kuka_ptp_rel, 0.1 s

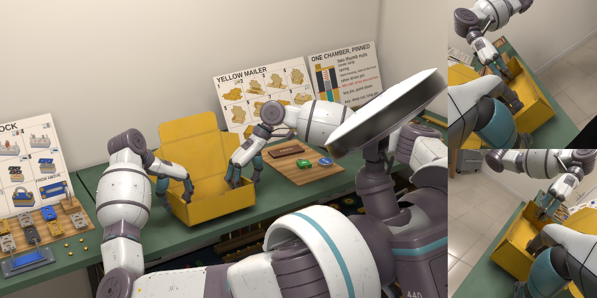R joints 107 37 -71 86 104 -71 -45, 785 -65 933, 0 1 -100, 2 100 1, 25, tips 21 36 153, 31 82 155, 6 82 154. L joints 87 33 -32 84 87 -99 -53, 783 184 953, 0 -1 -100, 3 100 -1, 25, tips 21 -36 153, 30 -81 155, 6 -81 154. Torso joints 380. Base. Camera -561 690 1849, 80 -40 -45, -47 -88 -5

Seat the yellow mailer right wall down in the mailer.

R: PTP_REL {A1 -0.20, A2 -0.03, A3 0.00, A4 -0.05, A5 -0.11, A6 0.13, A7 -0.12}
R: GRIP(10.4)
L: PTP_REL {A1 -0.14, A2 -0.03, A3 -0.05, A4 -0.16, A5 -0.13, A6 0.15, A7 -0.24}
L: GRIP(10.2)
